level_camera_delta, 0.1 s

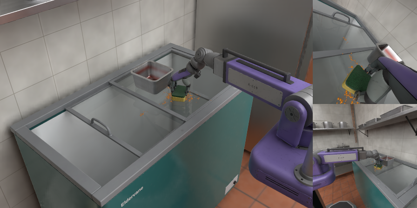R 85 883 1327, 0 100 0, -97 0 25, 48, tips 16 13 122, 21 76 123, 4 76 123, -13 72 120, -28 71 108. Camera 1779, -2 58 81, 100 3 0

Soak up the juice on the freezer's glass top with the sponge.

R500501500500500500486t499504500i500497500m500499500r500497500l500500500
